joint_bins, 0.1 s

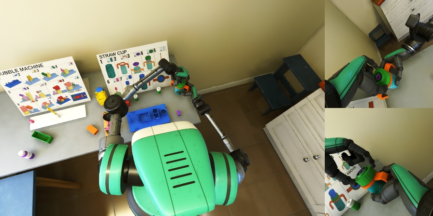R joints 35 35 -38 97 30 -16 93, 629 -52 848, 33 91 -24, 94 -34 0, 51, tips 15 13 125, 21 79 125, 4 79 126, -12 79 122, -28 75 109. L joints 93 15 -75 65 87 -63 -19, 628 -50 914, 2 2 -100, -43 90 1, 35, tips 18 -12 124, 15 -79 125, 6 -45 63, -10 -42 56, -22 -42 51. Torso joints 187. Base. Camera -17 16 1849, 44 3 -90, 8 -100 0

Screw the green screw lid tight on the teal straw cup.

128 128 128 128 128 128 128 97 128 128 128 128 128 128 128 128 128 128 128 128 128 128 128 128 127 128 127 129 128 126 55 129 141 130 126 117 130 128 128 128 128 128 128 128 128 128 128 128 128 128
